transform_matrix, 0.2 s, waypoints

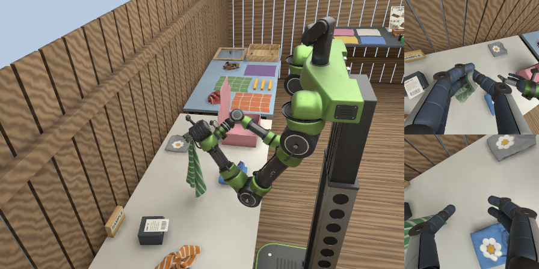R 548 -258 222, 61 0 -79, -27 -94 -21, 60, tips 0 -39 146, 12 38 146, -12 38 147. L 581 -21 437, 63 -39 -67, -44 -89 11, 0, tips 0 2 144, 12 -3 147, -12 -5 147. Base. Camera 152 1161 1299, 24 -79 -56, -97 -24 -7
right matrix: 0.740 -0.273 0.614 0.548 -0.344 -0.939 -0.004 -0.258 0.578 -0.208 -0.789 0.222; gripper: 0.060; thumb: 0.000 -0.039 0.146; index: 0.012 0.038 0.146; middle: -0.012 0.038 0.147
left matrix: 0.640 -0.435 0.633 0.581 -0.221 -0.894 -0.391 -0.021 0.736 0.110 -0.668 0.437; gripper: 0.000; thumb: 0.000 0.002 0.144; index: 0.012 -0.003 0.147; middle: -0.012 -0.005 0.147
base: 0.000 0.000 0.000

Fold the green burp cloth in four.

right matrix: 0.740 -0.274 0.614 0.548 -0.344 -0.939 -0.004 -0.258 0.578 -0.208 -0.789 0.222
left matrix: 0.530 -0.555 0.641 0.575 -0.327 -0.831 -0.450 -0.023 0.783 0.029 -0.622 0.438; thumb: 0.000 -0.021 0.130; index: 0.012 0.017 0.135; middle: -0.012 0.017 0.135
